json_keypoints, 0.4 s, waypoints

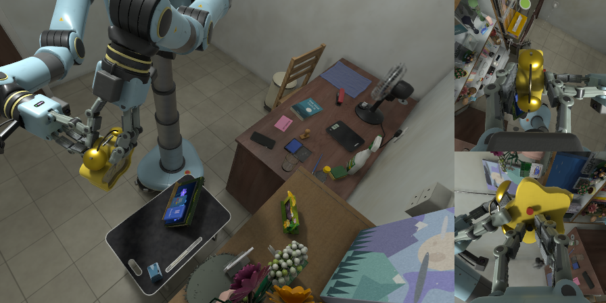R 716 76 1488, 30 94 -16, 12 -20 -97, 16. L 742 108 1524, 49 -27 -83, -30 -95 13, 42. Camera 977 294 1898, -57 6 -82, -7 99 12
{"right": {"points": [680.7, -36.5, 1506.5, 714.3, 80.0, 1505.3, 718.6, 72.9, 1470.5]}, "left": {"points": [683.5, 140.3, 1623.7, 732.9, 78.7, 1528.2, 751.1, 136.9, 1520.0]}}

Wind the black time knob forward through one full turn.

{"right": {"points": [680.8, -36.1, 1505.9, 715.5, 78.8, 1497.1, 717.9, 74.9, 1477.6]}, "left": {"points": [683.2, 140.4, 1624.3, 734.1, 83.3, 1528.2, 749.5, 132.4, 1521.3]}}
